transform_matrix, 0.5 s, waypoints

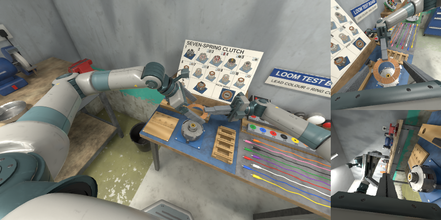R 568 -10 194, -42 91 1, 0 1 -100, 2. L 548 32 208, 30 -64 -71, -90 -43 0, 126. Base. Camera 131 28 633, 63 24 -74, 35 -94 0
right matrix: 0.907 0.001 -0.421 0.568 0.421 0.007 0.907 -0.010 0.004 -1.000 0.006 0.194; gripper: 0.002
left matrix: 0.303 -0.904 0.301 0.548 -0.640 -0.427 -0.638 0.032 0.706 0.001 -0.709 0.208; gripper: 0.126
base: 0.000 0.000 0.000

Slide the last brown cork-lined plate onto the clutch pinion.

right matrix: 0.907 0.001 -0.421 0.568 0.421 0.008 0.907 -0.010 0.004 -1.000 0.007 0.194; gripper: 0.000
left matrix: 0.304 -0.904 0.300 0.547 -0.641 -0.427 -0.638 0.031 0.705 0.002 -0.709 0.206; gripper: 0.103
